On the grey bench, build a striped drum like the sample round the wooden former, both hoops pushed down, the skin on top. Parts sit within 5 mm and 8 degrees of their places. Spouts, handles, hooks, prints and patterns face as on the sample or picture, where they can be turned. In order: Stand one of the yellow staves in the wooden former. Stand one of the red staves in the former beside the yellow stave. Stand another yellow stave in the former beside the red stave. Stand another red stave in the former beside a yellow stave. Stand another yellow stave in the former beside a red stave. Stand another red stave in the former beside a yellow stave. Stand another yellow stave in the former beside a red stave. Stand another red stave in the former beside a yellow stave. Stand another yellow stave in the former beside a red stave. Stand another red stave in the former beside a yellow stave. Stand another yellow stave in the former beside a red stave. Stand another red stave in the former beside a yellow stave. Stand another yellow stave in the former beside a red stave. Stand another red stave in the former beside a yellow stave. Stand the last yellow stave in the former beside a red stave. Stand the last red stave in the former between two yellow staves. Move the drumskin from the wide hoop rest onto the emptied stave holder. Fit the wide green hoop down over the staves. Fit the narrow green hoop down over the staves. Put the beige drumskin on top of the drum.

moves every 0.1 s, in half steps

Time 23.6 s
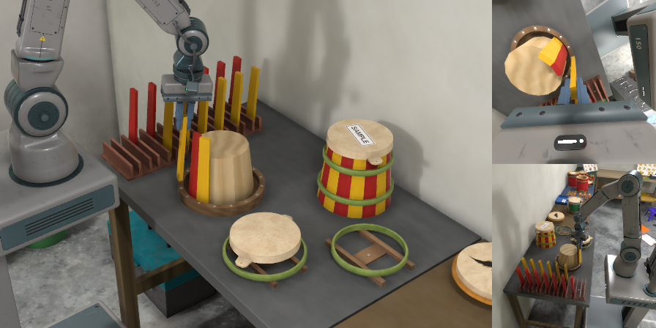C533 R468724629488599503404489476010e415602613

R516512504
hold
hold
R500500502
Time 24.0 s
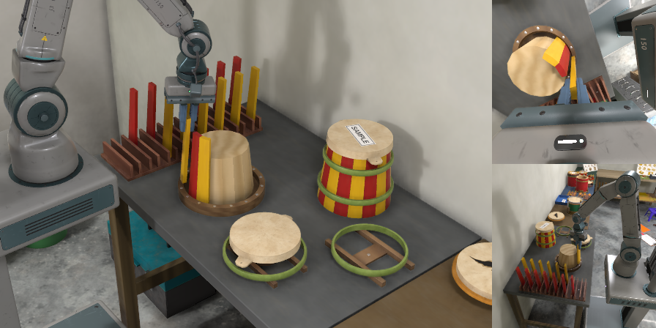C533 R469725630488599503404489475010e417602614

hold
hold
R500498502
hold
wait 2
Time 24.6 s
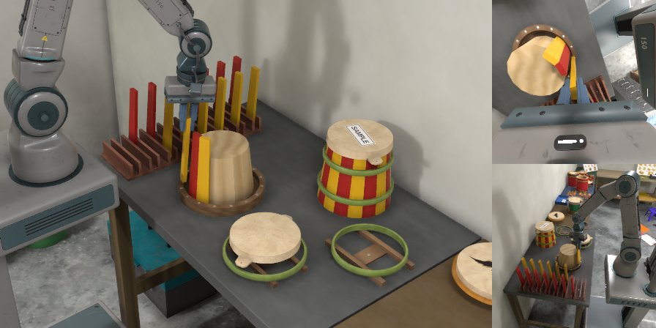C533 R469725630488599503404489475010e417602615

R508510500
R516522502
R518530502
R512532501
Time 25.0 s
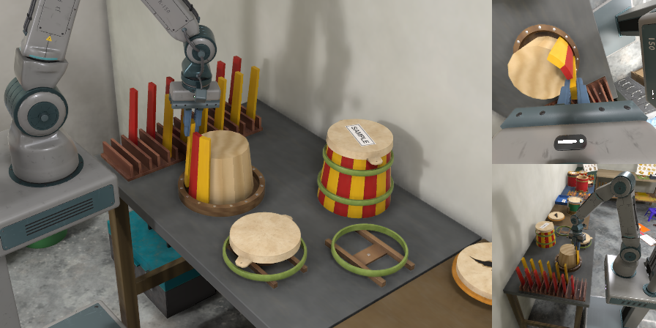C533 R471730630488599503404489476010e421604617

R504530499
R500530500
R500518500
hold
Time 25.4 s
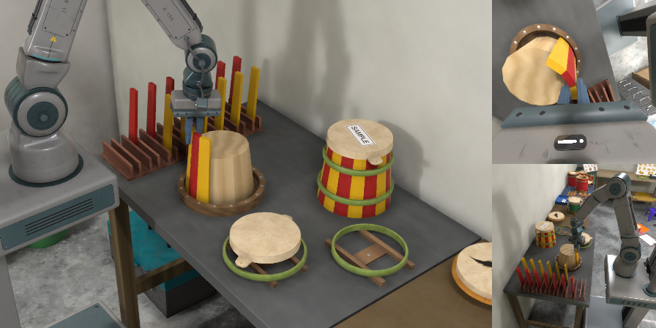C533 R472734630488599503404489475010e426606619

hold
hold
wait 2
R500500498
hold
